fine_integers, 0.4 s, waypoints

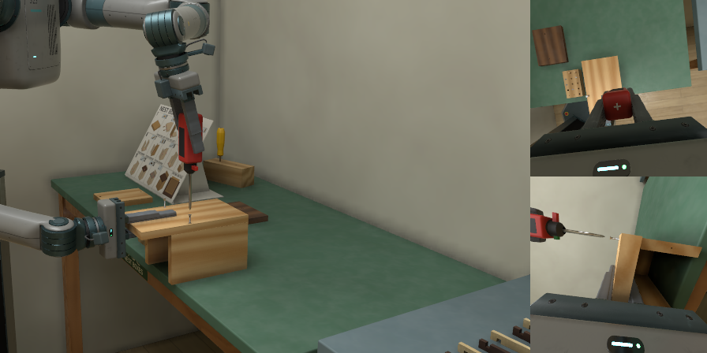R 482 -166 129, 79 61 0, 0 0 -100, 18. L 544 -208 319, 20 16 -97, 61 -79 0, 42. Base. Camera 812 -1563 599, -8 97 -25, 100 9 3
48220,-16596,12909,-14493,7121,-7128,1781,54419,-20772,31916,-28730,-9825,-3692,4176,0,0,0

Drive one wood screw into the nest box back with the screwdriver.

48222,-16604,12990,-14339,7057,-7163,0,54355,-20841,30288,-28733,-9824,-3699,3184,2,-15,3
